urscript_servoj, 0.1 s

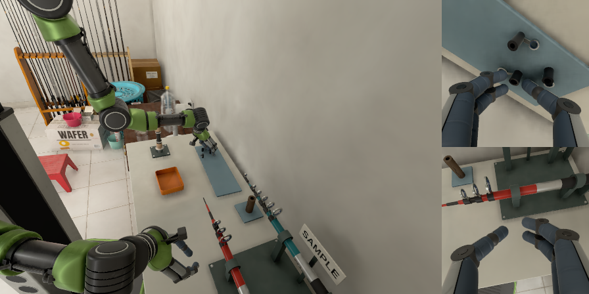R joints 13 -13 116 52 -91 53, 482 -181 177, 61 16 -78, 28 -96 2, 20, tips 0 -19 145, 12 18 146, -12 17 147. L joints 26 8 76 -28 -76 -56, 522 464 29, 47 5 -88, -66 68 -31, 20, tips 0 18 144, 12 -20 146, -12 -17 146. Torso joints 707. Base. Camera 512 -446 747, 5 79 -61, 100 0 9
servoj([0.2202, -0.2348, 2.0240, 0.9025, -1.5899, 0.9177]) # right
rq_move(215) # right
set_thumb([0.000, -0.019, 0.145]) # right
set_index([0.012, 0.018, 0.146]) # right
set_middle([-0.012, 0.017, 0.147]) # right
servoj([0.4490, 0.1352, 1.3288, -0.4890, -1.3235, -0.9753]) # left
rq_move(215) # left
set_thumb([0.000, 0.018, 0.144]) # left
set_index([0.012, -0.020, 0.146]) # left
set_middle([-0.012, -0.017, 0.146]) # left
set_torso([0.707])
set_base([0.000, 0.000, 0.0000])

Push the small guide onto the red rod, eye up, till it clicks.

servoj([0.2189, -0.2346, 2.0244, 0.9018, -1.5895, 0.9189]) # right
set_thumb([0.000, -0.020, 0.146]) # right
set_middle([-0.012, 0.018, 0.147]) # right
servoj([0.4504, 0.1359, 1.3238, -0.4896, -1.3213, -0.9752]) # left
rq_move(192) # left
set_thumb([0.000, 0.028, 0.146]) # left
set_index([0.012, -0.021, 0.146]) # left
set_middle([-0.012, -0.019, 0.147]) # left
set_base([0.000, 0.000, 0.0005])
